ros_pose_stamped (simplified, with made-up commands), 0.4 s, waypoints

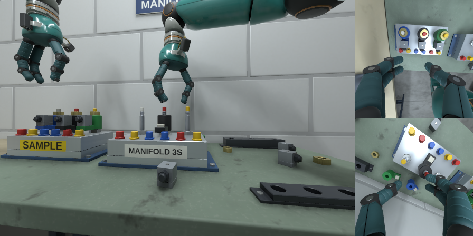R 527 55 163, -1 0 -100, -54 84 0, 49, tips 0 -33 145, 12 32 146, -12 32 146. L 462 397 218, 1 -1 -100, 0 -100 1, 44, tips 0 32 146, 12 -30 147, -12 -30 147. Base. Head 6 0. Camera 182 10 104, 99 10 0, 10 -99 0
right_pose: {position: {x: 0.5270, y: 0.0549, z: 0.1632}, orientation: {x: 0.281, y: -0.960, z: -0.002, w: 0.002}}
right_gripper: {position: 0.0485}
right_thumb: {thumb_x: 0.0000, thumb_y: -0.0334, thumb_z: 0.1450}
right_index: {index_x: 0.0115, index_y: 0.0323, index_z: 0.1464}
right_middle: {middle_x: -0.0115, middle_y: 0.0321, middle_z: 0.1464}
left_pose: {position: {x: 0.4623, y: 0.3974, z: 0.2176}, orientation: {x: 1.000, y: 0.000, z: 0.003, w: 0.003}}
left_gripper: {position: 0.0444}
left_thumb: {thumb_x: 0.0000, thumb_y: 0.0317, thumb_z: 0.1457}
left_index: {index_x: 0.0115, index_y: -0.0298, index_z: 0.1468}
left_middle: {middle_x: -0.0115, middle_y: -0.0298, middle_z: 0.1468}
base: {forward: 0.0000, left: 0.0000, turn_left: 0.000}
head: {pan: 0.103, tilt: 0.002}

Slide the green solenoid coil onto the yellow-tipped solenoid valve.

right_pose: {position: {x: 0.5840, y: -0.0005, z: 0.1386}, orientation: {x: -0.110, y: -0.994, z: -0.002, w: 0.002}}
right_thumb: {thumb_x: 0.0000, thumb_y: -0.0336, thumb_z: 0.1450}
right_index: {index_x: 0.0115, index_y: 0.0318, index_z: 0.1464}
right_middle: {middle_x: -0.0115, middle_y: 0.0322, middle_z: 0.1464}
left_pose: {position: {x: 0.4626, y: 0.3972, z: 0.2175}, orientation: {x: 1.000, y: 0.000, z: 0.003, w: 0.003}}
left_gripper: {position: 0.0448}
left_thumb: {thumb_x: 0.0000, thumb_y: 0.0320, thumb_z: 0.1460}
left_index: {index_x: 0.0115, index_y: -0.0302, index_z: 0.1469}
left_middle: {middle_x: -0.0115, middle_y: -0.0302, middle_z: 0.1469}
base: {forward: 0.0001, left: 0.0000, turn_left: 0.000}
head: {pan: 0.103, tilt: 0.000}
